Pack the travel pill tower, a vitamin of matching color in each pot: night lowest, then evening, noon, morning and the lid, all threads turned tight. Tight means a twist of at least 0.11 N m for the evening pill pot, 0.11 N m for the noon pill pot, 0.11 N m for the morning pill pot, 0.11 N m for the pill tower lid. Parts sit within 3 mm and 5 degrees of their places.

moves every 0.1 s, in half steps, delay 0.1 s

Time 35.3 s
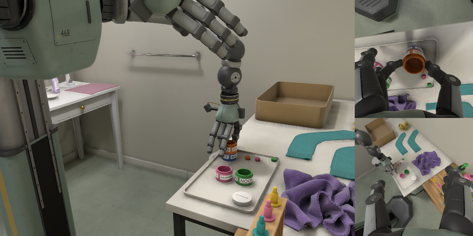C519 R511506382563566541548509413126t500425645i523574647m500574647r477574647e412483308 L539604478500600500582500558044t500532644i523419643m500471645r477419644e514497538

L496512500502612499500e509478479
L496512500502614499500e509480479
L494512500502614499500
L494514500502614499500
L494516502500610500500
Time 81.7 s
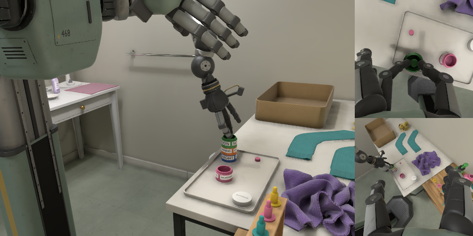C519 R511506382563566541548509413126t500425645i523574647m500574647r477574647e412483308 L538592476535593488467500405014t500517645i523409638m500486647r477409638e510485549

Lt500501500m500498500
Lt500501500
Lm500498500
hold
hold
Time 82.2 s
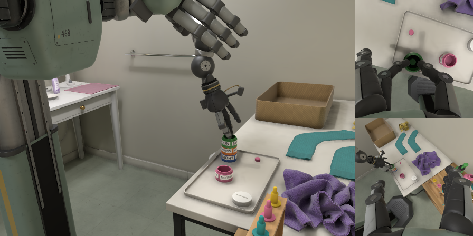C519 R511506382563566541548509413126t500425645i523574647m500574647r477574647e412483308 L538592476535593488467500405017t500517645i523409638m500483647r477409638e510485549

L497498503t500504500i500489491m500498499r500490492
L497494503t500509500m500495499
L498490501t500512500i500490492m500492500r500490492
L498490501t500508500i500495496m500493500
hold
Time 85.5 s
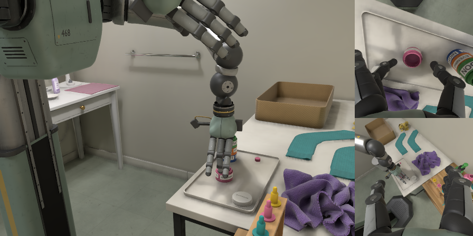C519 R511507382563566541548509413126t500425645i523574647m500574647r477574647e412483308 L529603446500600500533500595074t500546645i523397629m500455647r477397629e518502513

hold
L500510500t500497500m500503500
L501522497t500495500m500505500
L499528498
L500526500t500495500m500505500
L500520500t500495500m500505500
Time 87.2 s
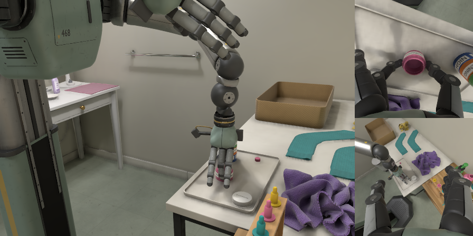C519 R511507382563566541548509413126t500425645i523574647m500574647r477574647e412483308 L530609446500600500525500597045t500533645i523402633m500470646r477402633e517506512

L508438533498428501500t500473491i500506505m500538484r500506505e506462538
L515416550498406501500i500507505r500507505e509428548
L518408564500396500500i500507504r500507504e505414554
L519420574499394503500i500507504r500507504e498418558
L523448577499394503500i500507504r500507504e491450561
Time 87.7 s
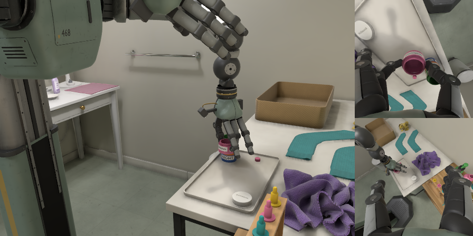C519 R511506382563566541548509413126t500425645i523574647m500574647r477574647e412483308 L534589460501600500445500583044t500532645i523412640m500470646r477412639e518489526

L523474577499392503500i500507504r500507504e485486563
L519494568499394503500i500507504r500507504
L519502555501398502500i500506503r500507504
L510508539500416500500
L504508522500442500500
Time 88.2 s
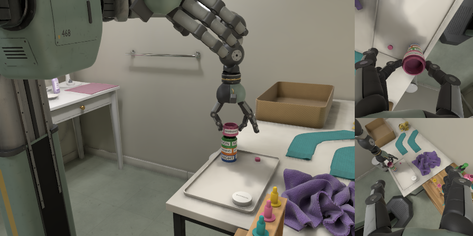C519 R511506383562566541548509413126t500425645i523574647m500574647r477574647e412483308 L540587476500600500400500505044t500532645i523420644m500470646r477421645e514490540

L500506513500468500500
hold
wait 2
L498498501500500500500
hold
hold
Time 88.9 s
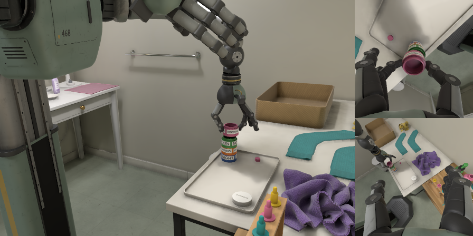C519 R511506382563566541548509413126t500425645i523574647m500574647r477574647e412483308 L540588477500600500400500490044t500532645i523421645m500470646r477422645e513491541

hold
hold
L493498498
L488498496
L489498498
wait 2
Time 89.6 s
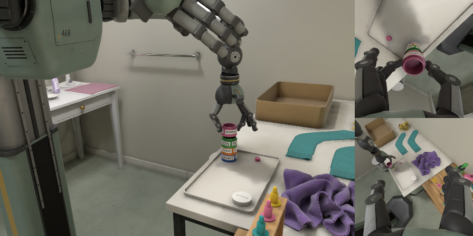C519 R511506382563566541548509413126t500425645i523574647m500574647r477574647e412483308 L538588476500600500400500490044t500532645i523421645m500470646r477422645e514491541

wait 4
L499502503
L501506502
L500508500
L498508501e504498492
L498508501
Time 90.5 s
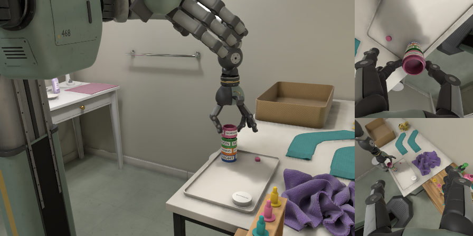C519 R511507382563566541548509413126t500425645i523574647m500574647r477574647e412483308 L539589476500600500400500490044t500532645i523421645m500470646r477422645e514492540

L498508501500504500500
L498508501499524498500
L497510503499550498500
L497510503500580500500
L496510501502600499500e506486487
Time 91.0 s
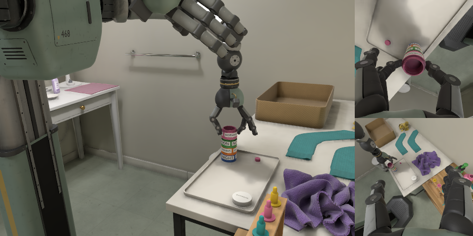C519 R511506382563566541548509413126t500425645i523574647m500574647r477574647e413483308 L538590476500600500401500517044t500531644i523421645m500470646r477422645e514491540

L494510502502608499500
L495510504502612499500
L495510504502612499500
L493510505502612499500e505484492
L495510504500612500500e504482492
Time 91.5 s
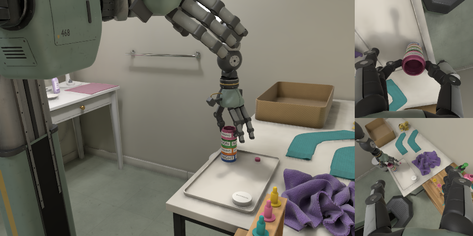C519 R511507382563566541548509413126t500425645i523574647m500574647r477574647e412483308 L538591476500600500462500593044t500531644i523421645m500470646r477422645e515486538

L495510504500612500500e503484490
L493510505502612499500e504482488
L493510505502612499500e504482488
L495510504502612499500e503486490
L495510504502612499500e503486486
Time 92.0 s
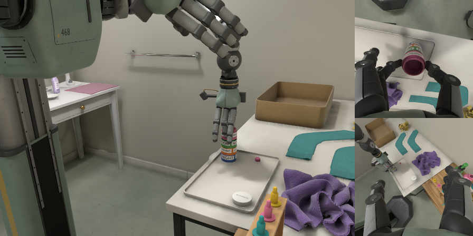C519 R511507382563566541548509413126t500425645i523574647m500574647r477574647e412483308 L538591477500600500560500580044t500532644i523421645m500470646r477422645e515480536

L496510506502612499500e504484482
L496510506502612499500e502494493
L496510506502610499500e501504497
L498510505502610499500e503502490
L498510505502612499500e502506495
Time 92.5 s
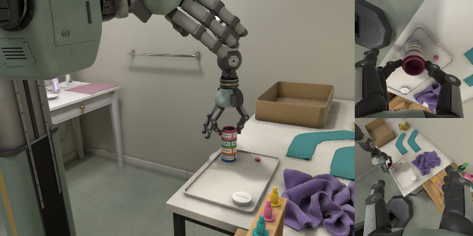C519 R511506382563566541548509413126t500425645i523574647m500574647r477574647e412483308 L539591477500600500599500489044t500532644i523421645m500470646r477422645e515476534

L498510505502612499500e502508495
L497510503501610497500e502510495
L499510503501612497500e502504495
L499510503501612497500e502510495
L499510503502610499500e502506495
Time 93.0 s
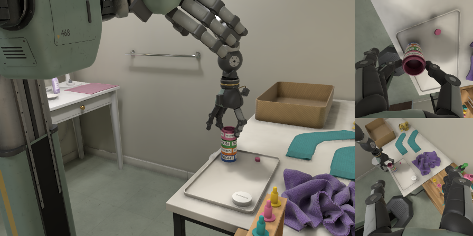C519 R511506382563566541548509413126t500425645i523574647m500574647r477574647e412483308 L539591477500600500541500409044t500532644i523421645m500470646r477422645e515477534

L499510503500610500500e501510497
L496510501499612498500e501506497
L496510501499612498500
L496510501500606500500
L496510500500592500500
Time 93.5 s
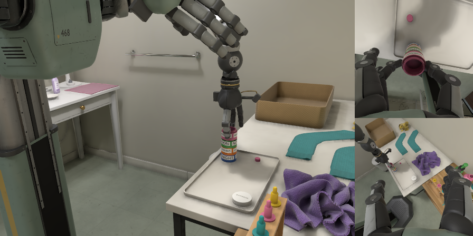C519 R511506382563566541548509413126t500425645i523574647m500574647r477574647e412483308 L539591476500600500442500418044t500532644i523421645m500470646r477422645e516475532

L496510500500568500500
L496510501500538500500
hold
hold
L496502501t500480495i500501500m500530491
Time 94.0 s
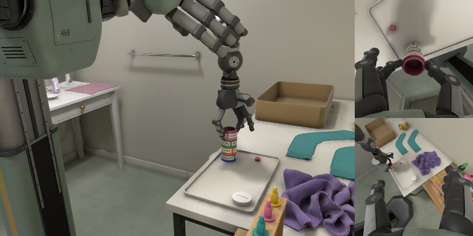C519 R511506382563566541548509413126t500425645i523574647m500574647r477574647e412483308 L539591476500600500414500448044t500532644i523421645m500470646r477422645e516473531

L497496503t500493499m500511498
Lt500501500i500499500m500501500
L496498501i500499500m500499500
L496496501
L498496501500496500500t500501500
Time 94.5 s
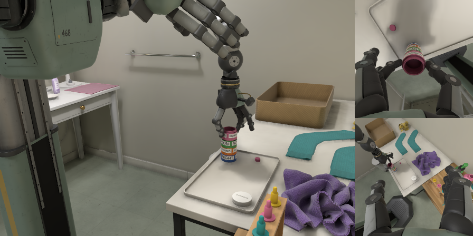C519 R511506382562566541548509413126t500425645i523574647m500574647r477574647e412483308 L539591476500600500414500449049t500534645i523420645m500468646r477422645e516472531

L499498503500474500500t500502500m500498500
L499500503498448501500t500507500i500493496m500494500r500492496
L499500503498418501500t500508500i500486492m500492500r500486492
L498500505500398500500t500505500i500486492m500495500r500483489e500518511
L498498505501390502500i500487491r500484489
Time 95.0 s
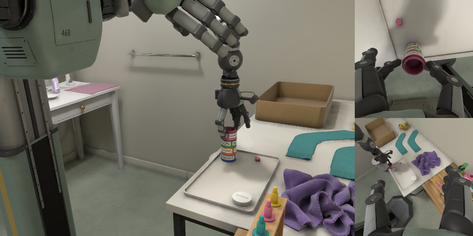C519 R511506382563566541548509413126t500425645i523574647m500574647r477574647e412483308 L539591477500600500447500415060t500539645i523412640m500462646r477413641e515476534

L496498501498388501500i500489492r500488491
L497500503498388501500i500491493r500492494
L498500505498386501500
L499498503498386501500r500498498e499520503
L498498501499388503500i500499499
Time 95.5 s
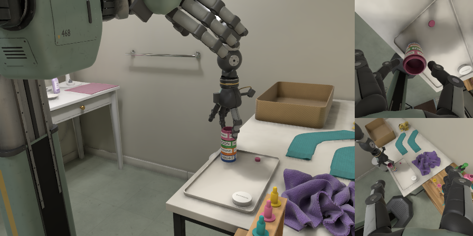C519 R511506382563566541548509413126t500425645i523574647m500574647r477574647e412483308 L539591477500600500549500413062t500540645i523398630m500461646r477398630e515482538

L498498501499390503500
L498498501498386501500r500497497
L499498503500388500500r500497498e503518501
L499500503499386503500i500498498
L500500500498388501500r500497497
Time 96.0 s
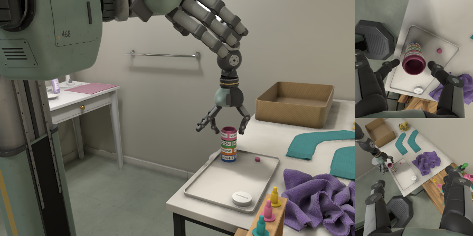C519 R511506382563566541548509413126t500425645i523574647m500574647r477574647e412483308 L539590477500600500600500499062t500540645i523399631m500461646r477399631e514488539

L499500503498388501500
L498498501498388501500r500499499e501514497
L498498501499388503500
L498498501499388503500e504500492
L499500503498392501500
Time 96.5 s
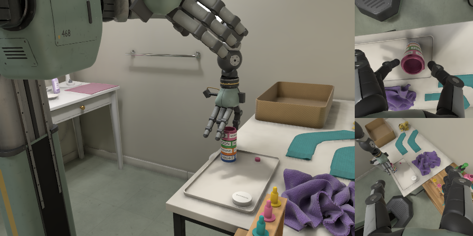C519 R511507382563566541548509413126t500425645i523574647m500574647r477574647e412483308 L538590477500600500550500587062t500540645i523399631m500461646r477397629e514491540

L500498500498410501500e502504495
L496500501500432500500
L498498501500462500500
hold
L499498503500498500500
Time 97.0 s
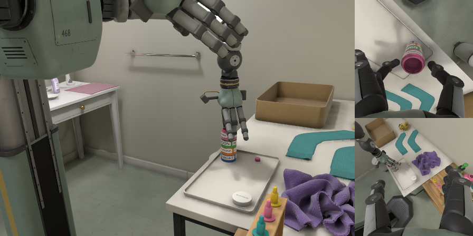C519 R511506382563566541548509413126t500425645i523574647m500574647r477574647e412483308 L539590477500600500489500599062t500540645i523399631m500461646r477397629e514492540

hold
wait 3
Lt500497500i500499498m500503500
Lt500495500m500505500
hold
Lt500495500m500505500
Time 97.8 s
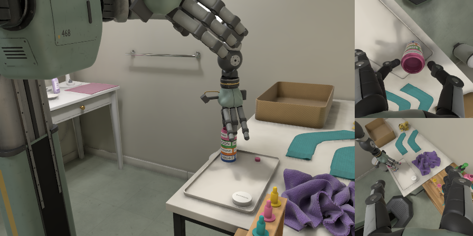C519 R511506382563566541548509413126t500425645i523574647m500574647r477574647e412483308 L539590477500600500489500599057t500538645i523401632m500464646r477397629e514492540

Lt500495500m500505500
Lm500505500
Lt500496500m500501500
Lm500506499
Lt500487497i500498498m500521494r500505504
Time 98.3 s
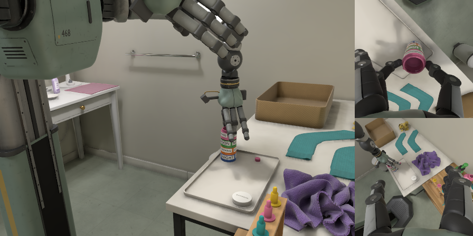C519 R511506382563566541548509413126t500425645i523574647m500574647r477574647e412483308 L539590477500600500489500599048t500533645i523402633m500467647r477397629e514492540

Lt500478494i500501501m500535488r500506505
L498502501t500474492i500504503m500537485r500506505
L498504501t500473491i500505504m500537485r500506505
L498508501500514500500i500506504m500537485r500506505
L498510501500538500500i500506504r500507505
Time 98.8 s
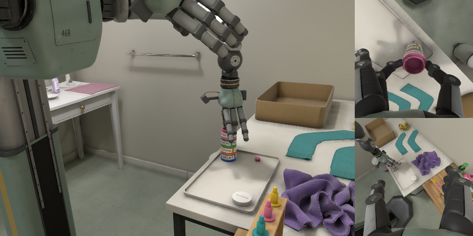C519 R511506382563566541548509413126t500425645i523574647m500574647r477574647e412483308 L539591477500600501493500600044t500532644i523407637m500470646r477405636e514492540

L496512501500566500500r500507504
L496512501500592500500i500505503r500507504
L496512501502608499500i500505503r500507504e505486490
L496512501502612499500m500538485r500507504e504480488
L496512501502610499500i500504502r500507504e504484488
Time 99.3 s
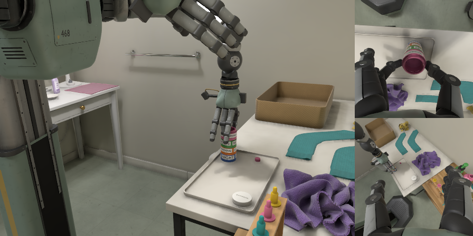C519 R511506382563566541548509413126t500425645i523574647m500574647r477574647e413483309 L539591477500600500570500572044t500531644i523415642m500470646r477416642e514488539

L496512501502610499500e506486487
L496512501502612499500e507486491
L496512501502612499500i500503501r500502501e505486490
L497512503502614499500e504486488
L497512503502612499500e504486488
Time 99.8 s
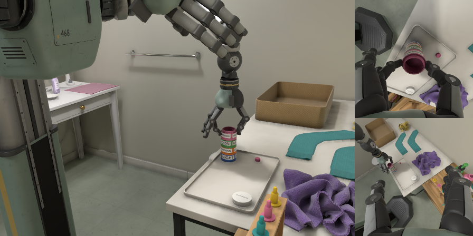C519 R511506382563566541548509413126t500425645i523574647m500574647r477574647e413483308 L538591477500600500597500476044t500531644i523419644m500470646r477421645e515483536

L497514503499612498500i500503501r500501500e503484486
L497516503499610498500
L497518503501612497500
L497520503501612497500
L499522503499612498500e502508493
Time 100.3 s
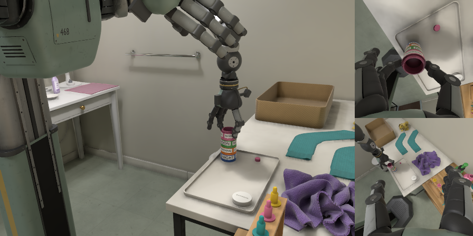C519 R511506382563566541548509413126t500425645i523574647m500574647r477574647e412483308 L538591477500600500529500404044t500531644i523422645m500469645r477422645e516477533

L499522503500612500500e502516499
L499520503500612500500e502518499
L499520503499614498500
L496520506502600499500
L496520506502580499500
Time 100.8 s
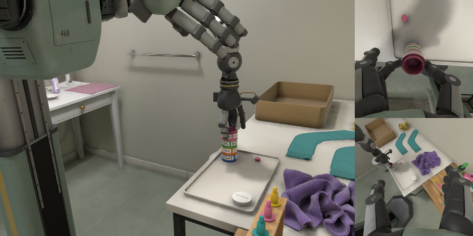C519 R511506382563566541548509413126t500425645i523574647m500574647r477574647e413483309 L539592476501600500434501425044t500530643i523422645m500469645r477422645e516476532

L494520507500556500500
L494520507501532502500
L495520508501516502500
L495520508501510502500
L495520508501508502500
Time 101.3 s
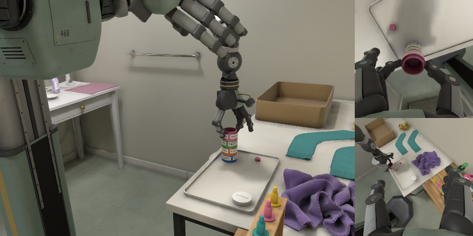C519 R511506382563566541548509413126t500425645i523574647m500574647r477574647e413483308 L539592476501600500415500447044t500530643i523422645m500469645r477422645e516474532

hold
hold
L496510506t500482495m500530491r500501500
L497500503t500494499m500511499r500501500
L496498501t500501500m500501500r500499500
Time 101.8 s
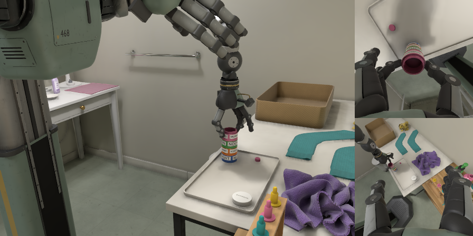C519 R511507382563566541548509413126t500425645i523574647m500574647r477574647e413483308 L539591476500600500415500448045t500531644i523422645m500469646r477423645e516474531

Lm500499500r500499500
hold
L497498503t500500499
L499496503t500502500m500499500
L499494503t500508500i500492496m500494500r500492496
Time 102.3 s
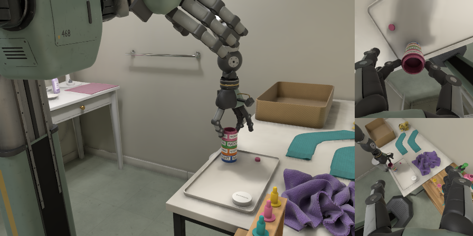C519 R511506382563566541548509413126t500425645i523574647m500574647r477574647e412483308 L538591476500600500414500448049t500533644i523422645m500466646r477421645e516473532

L498480501t500509501i500486492m500493500r500486492
L500466500499498498500i500486492m500495500r500486492
L511460500499486498500t500504501i500487491m500498501r500487491
L521464499499472496500t500501501i500490493m500500501r500488491
L547488493495454493500i500492494
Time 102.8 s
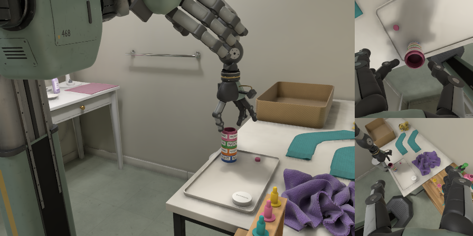C519 R511506382563566541548509413126t500425645i523574647m500574647r477574647e412483308 L541583476502600500420501440063t500541645i523405635m500460647r477404634e514470533

L569522489492440490500r500494495
L579556487491434488500i500496497
L575576489491436486500i500497498
L555582492492448490500i500497498r500499499
L533576496493464494500e504574482
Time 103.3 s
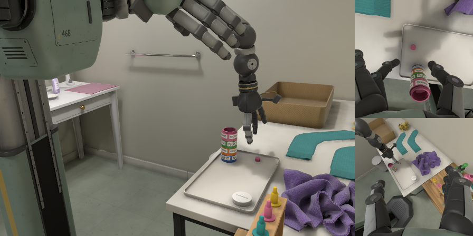C519 R512507382562566541548509413126t500425645i523574647m500574647r477574647e412483308 L560598473512599497464502407063t500541645i523398630m500461647r477398630e518484527

L513558500494480496500
L501534504
L499514503499500498500
hold
hold
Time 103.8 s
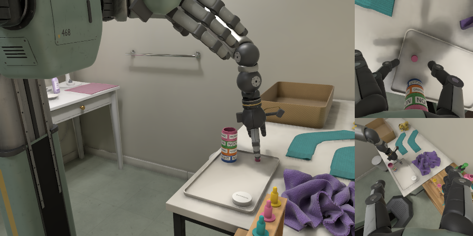C519 R511506382563566541548509413126t500425645i523574647m500574647r477574647e412483308 L562607472514599496472500404063t500541645i523397629m500461647r477398629e518492526

hold
hold
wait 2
L498502501t500497500m500504500
L498508501t500493500m500507500
L498512501t500490500m500510500
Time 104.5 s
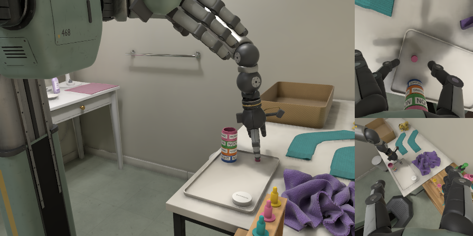C519 R511506382563566541548509413126t500425645i523574647m500574647r477574647e412483308 L562608472514599496472500404058t500539645i523397629m500463647r477398629e518492526

L498514501t500488500m500511500
L498516501t500491500m500508500
L498518501t500496499i500501501m500506499r500502502
L499514503t500499500i500500499m500501500r500499500
L497510503t500496500m500504500
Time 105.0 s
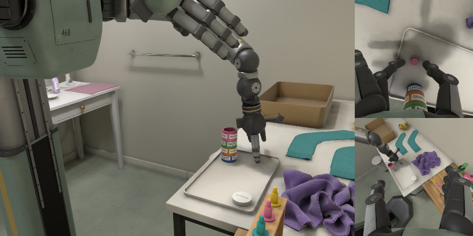C519 R511506382563566541548509413126t500425645i523574647m500574647r477574647e412483308 L562612472514599496472500404037t500529645i523398629m500474646r477398630e518495525

L497508503t500497499i500501500m500504499r500501500
L498508501t500494499i500501501m500509498r500504503
L498506501t500498500i500497497m500502500r500499499
Lt500498500m500502500r500497497
Lt500495499i500499499m500505499r500498498
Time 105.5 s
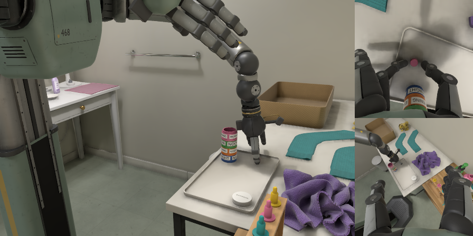C519 R511506382563566541548509413126t500425645i523574647m500574647r477574647e412483308 L562613472514599496472500404028t500525644i523401633m500480645r477402633e518496524

Li500502502r500502502
Lt500496499i500503503m500504499r500503502
L498504505t500502501i500496497m500495502r500493494
Lt500502501i500494494m500497502r500493494
L498502505t500498502m500501502
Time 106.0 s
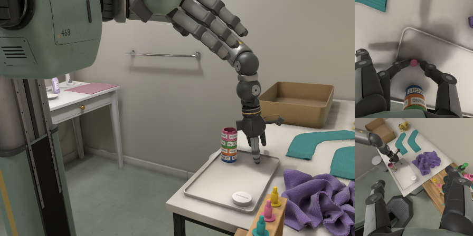C519 R511507382563566541548509413126t500425645i523574647m500574647r477574647e412483308 L562613472514599495472500404023t500523644i523403634m500482645r477400631e518496524

Lt500498501
L499502503t500497501m500503501
Lt500495500m500504500
Lt500495500m500505500
Lt500495500m500505500
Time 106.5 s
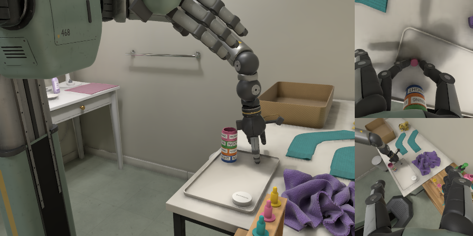C519 R511506382563566541548509413126t500425645i523574647m500574647r477574647e412483308 L562613472514599495472500404016t500520645i523402633m500486646r477398630e518496524

Lt500495500m500504500
L498502507t500499500m500501500
L498498507t500496498i500497497m500506497r500501501
L498490505t500495498i500501500m500508497r500505504
L499476503t500493498i500503502m500509497r500507506
